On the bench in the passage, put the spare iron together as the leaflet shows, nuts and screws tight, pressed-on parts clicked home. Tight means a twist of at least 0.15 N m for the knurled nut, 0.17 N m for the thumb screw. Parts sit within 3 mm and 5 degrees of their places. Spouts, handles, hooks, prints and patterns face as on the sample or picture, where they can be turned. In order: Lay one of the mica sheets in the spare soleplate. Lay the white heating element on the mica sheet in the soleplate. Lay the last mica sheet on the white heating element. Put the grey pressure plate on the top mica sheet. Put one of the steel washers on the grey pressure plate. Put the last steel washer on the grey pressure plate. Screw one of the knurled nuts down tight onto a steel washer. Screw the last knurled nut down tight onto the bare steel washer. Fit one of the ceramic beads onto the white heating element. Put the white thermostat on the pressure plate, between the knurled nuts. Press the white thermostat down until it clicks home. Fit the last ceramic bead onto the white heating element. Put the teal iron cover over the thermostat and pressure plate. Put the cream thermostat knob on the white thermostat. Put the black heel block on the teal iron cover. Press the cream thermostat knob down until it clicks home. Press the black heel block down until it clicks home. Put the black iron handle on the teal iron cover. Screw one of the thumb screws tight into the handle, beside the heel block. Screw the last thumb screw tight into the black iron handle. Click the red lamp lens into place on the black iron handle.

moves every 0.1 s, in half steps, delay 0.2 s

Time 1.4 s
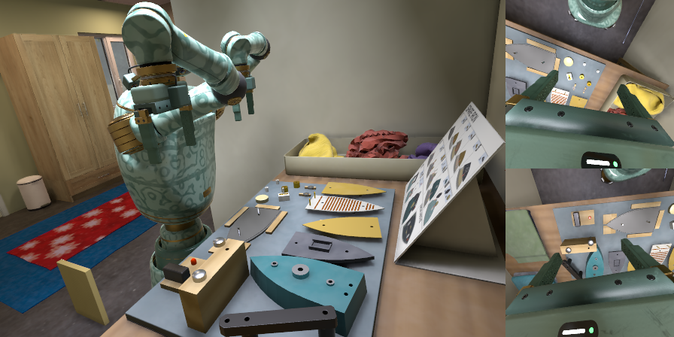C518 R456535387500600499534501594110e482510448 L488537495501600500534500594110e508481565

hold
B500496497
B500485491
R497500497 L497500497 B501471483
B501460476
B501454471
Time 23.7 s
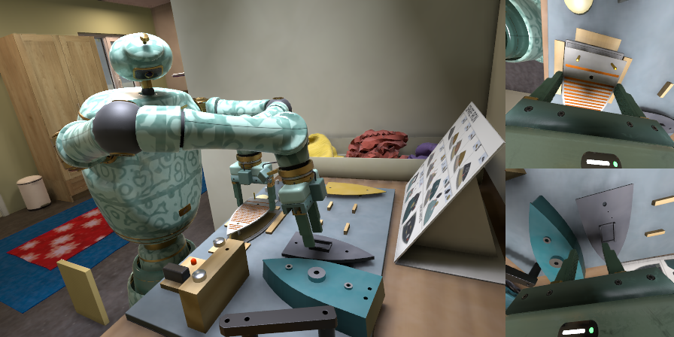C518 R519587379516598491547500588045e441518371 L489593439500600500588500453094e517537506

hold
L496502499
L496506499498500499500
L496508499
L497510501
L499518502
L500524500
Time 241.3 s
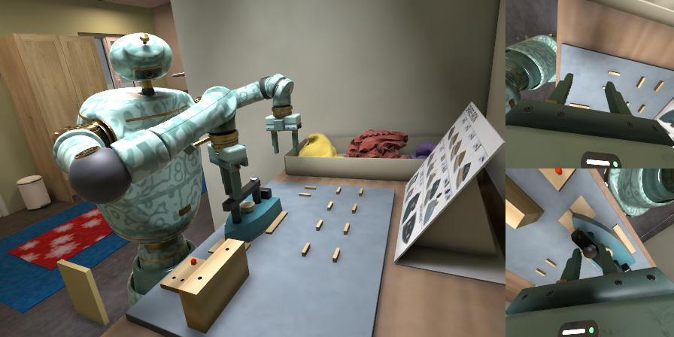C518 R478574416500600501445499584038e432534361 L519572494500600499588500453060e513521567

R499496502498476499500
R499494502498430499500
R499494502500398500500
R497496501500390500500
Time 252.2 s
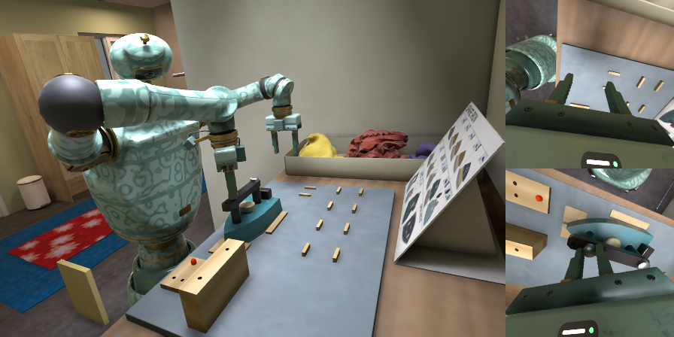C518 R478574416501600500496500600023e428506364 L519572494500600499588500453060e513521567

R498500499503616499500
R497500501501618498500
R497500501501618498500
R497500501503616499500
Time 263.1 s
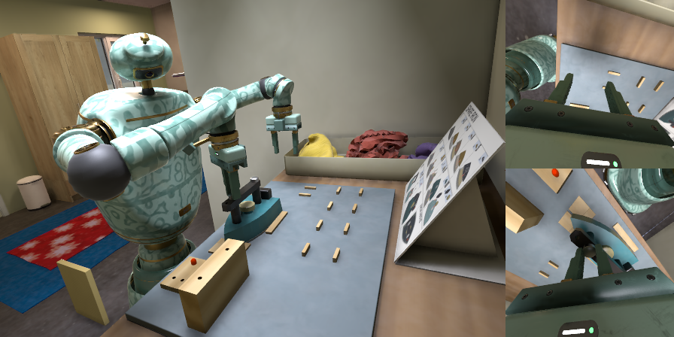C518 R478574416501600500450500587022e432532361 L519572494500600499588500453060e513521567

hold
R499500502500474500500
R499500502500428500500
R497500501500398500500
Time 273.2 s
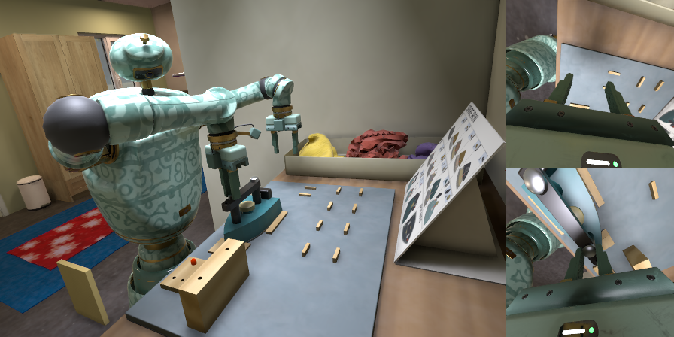C518 R477574416501600500563499423022e429513362 L519572494500600499588500453060e513521567

R499500502500616500500
R501500503501618498500
R499500502501620498490
R499500502500620500500
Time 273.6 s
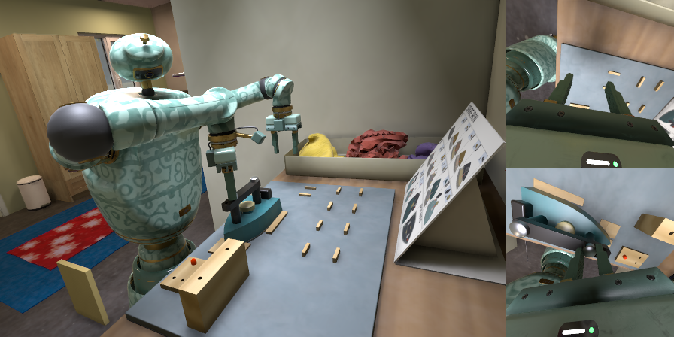C518 R477574416500600500497500400024e430517362 L519572494500600499588500453060e513521567

R499498502500618500500
R501498503500618500500
R501500503501620498500
R502500501503618499500
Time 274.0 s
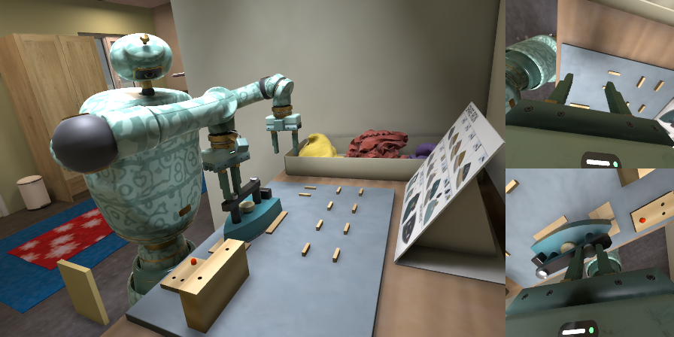C518 R477574416500600500423500436024e430521361 L519572494500600499588500453060e513521567

R502500501503618499500
R502500501500618500500
R502500501500610500500
R500500500500572500500
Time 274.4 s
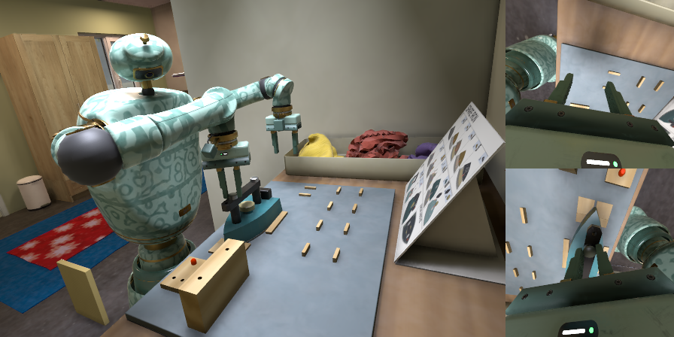C518 R477574416500600500401500516023e431526361 L519572494500600499588500453060e513521567

R501500498500530500500
hold
hold
R501500498500506500511
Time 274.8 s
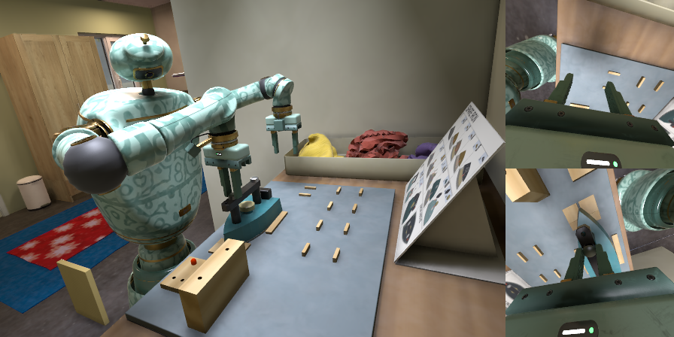C518 R477574416500600500421500562023e432529361 L519572494500600499588500453060e513521567

hold
R501500498500504500500
hold
hold
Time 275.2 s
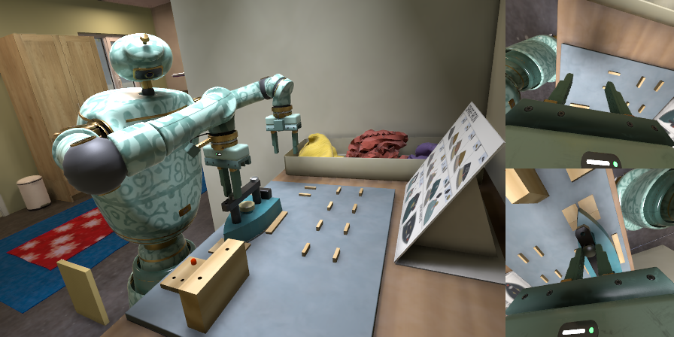C518 R477574416501600500422500563022e432530361 L519572494500600499588500453060e513521567

hold
R497494501
R491476495
R481462482
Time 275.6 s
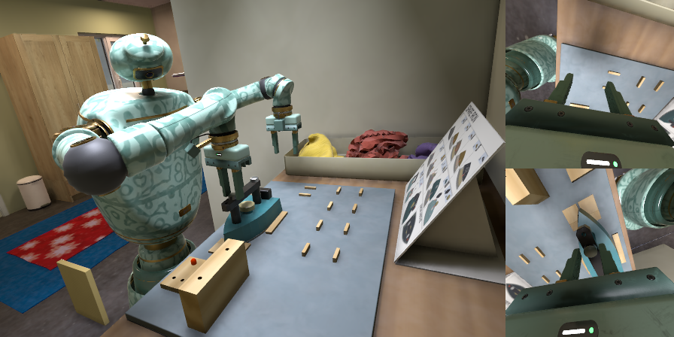C518 R477574416500600500423500564033e431530361 L519572494500600499588500453060e513521567

R457482455500502500500
R431514431500504500489
R422540421500506500500
R425558424
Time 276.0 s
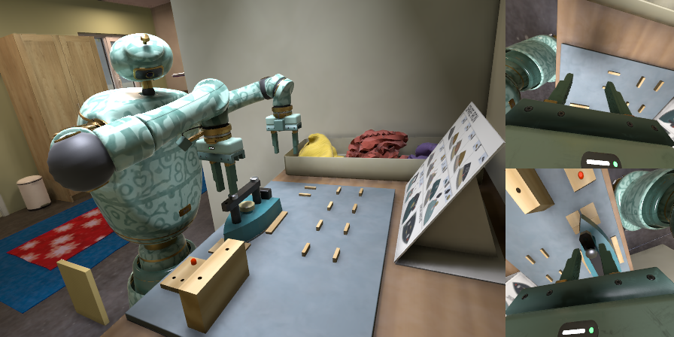C518 R473570411501600500424500564033e425527357 L519572495500600499588500453060e513521567

R434572434500504500500
R445578446
R463568466e443520494
R483550483
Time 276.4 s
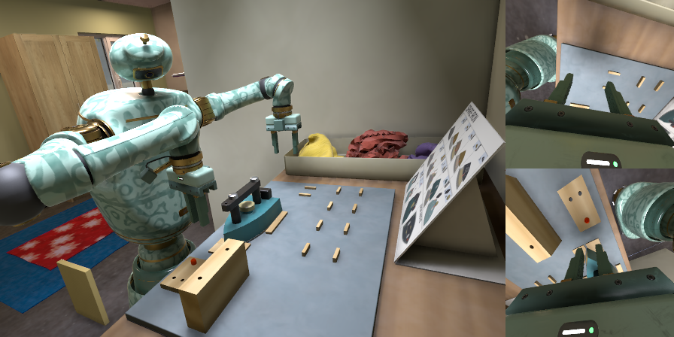C518 R457582395501600501426500567022e401534348 L519572494500600499588500453060e513521567

R495526496
R498508499
hold
hold
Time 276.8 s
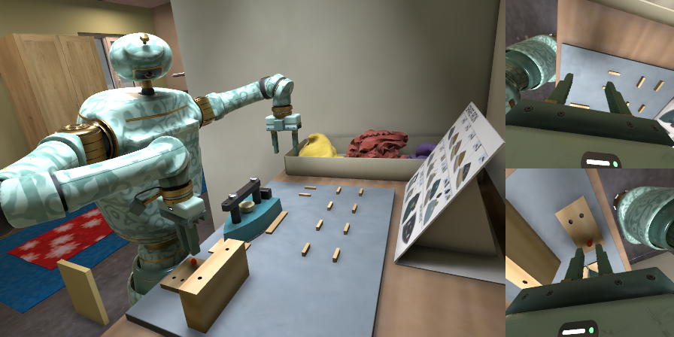C518 R452593390501600501426500568022e393538347 L519572494500600499588500453060e513521567

hold
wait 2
R500516500499502502500
R501534503
R501534503
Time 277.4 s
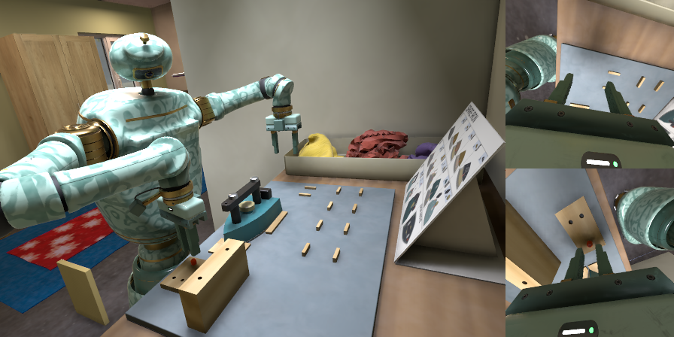C518 R452593390501600501426500568022e393538347 L519572494500600499588500453060e513521567

R498526499
R498514499
hold
hold
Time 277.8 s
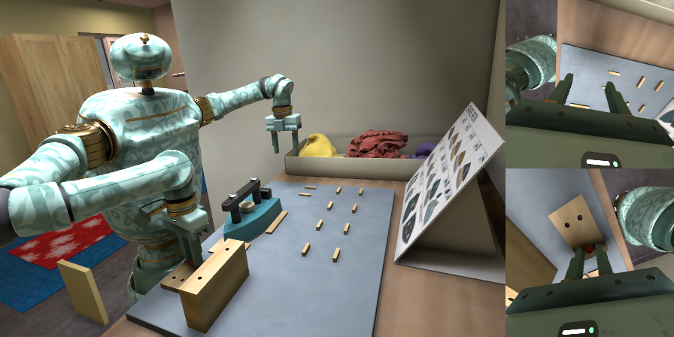C518 R452600390500600501427499568022e394541348 L519572494500600499588500453060e513521567

R499498502500500500484
hold
hold
hold
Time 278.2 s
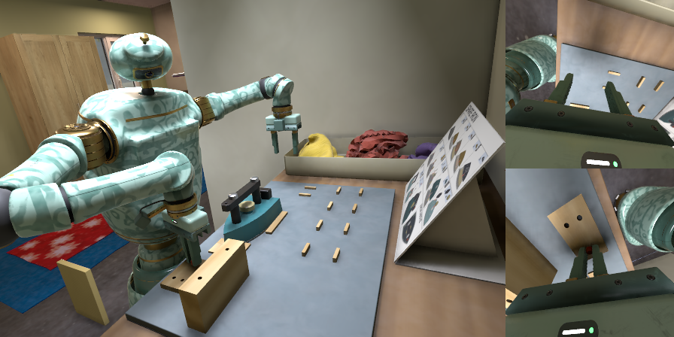C518 R452601390500600501427500568011e394541348 L519572494500600499588500453060e513521567

R498496499
R498480499
R500460500
R506442506
R512428513
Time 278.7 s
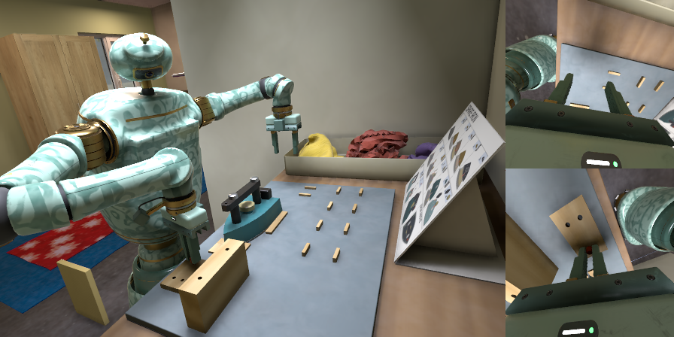C518 R452598390500600501427500568011e394541348 L519572494500600499588500453060e513521567

R527422525
R543418539
R555422549
R559432555
